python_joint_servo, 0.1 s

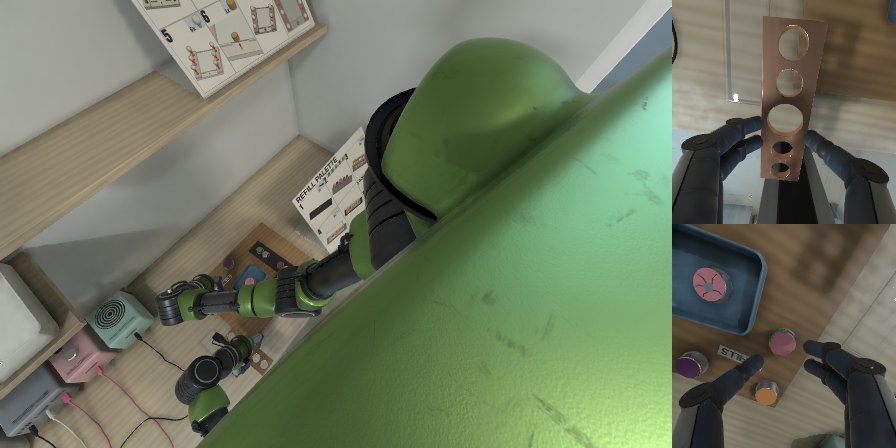R joints -39 22 57 -39 -85 -78, 511 36 63, -1 1 -100, -53 85 1, 42, tips 0 -31 145, 12 29 146, -12 29 146. L joints -18 -24 111 38 -75 104, 291 85 85, -1 1 -100, 3 -100 -1, 42, tips 0 30 145, 12 -30 146, -12 -30 146. Torso joints 762. Base. Camera 71 -50 969, 28 -38 -88, -80 -60 0
right.servo_j([-0.672, 0.380, 0.998, -0.682, -1.492, -1.360])
right.gripper.move(0.042)
right.move_thumb(0.000, -0.031, 0.145)
right.move_index(0.012, 0.029, 0.146)
right.move_middle(-0.012, 0.029, 0.146)
left.servo_j([-0.313, -0.425, 1.938, 0.670, -1.311, 1.807])
left.gripper.move(0.042)
left.move_thumb(0.000, 0.030, 0.145)
left.move_index(0.012, -0.030, 0.146)
left.move_middle(-0.012, -0.030, 0.146)
torso.move(0.762)
base.move(0.000, 0.000, 0.000)

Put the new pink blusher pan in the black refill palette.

right.servo_j([-0.670, 0.382, 0.972, -0.684, -1.472, -1.346])
left.gripper.move(0.028)
left.move_thumb(0.000, -0.001, 0.133)
left.move_index(0.012, -0.002, 0.136)
left.move_middle(-0.012, -0.002, 0.136)
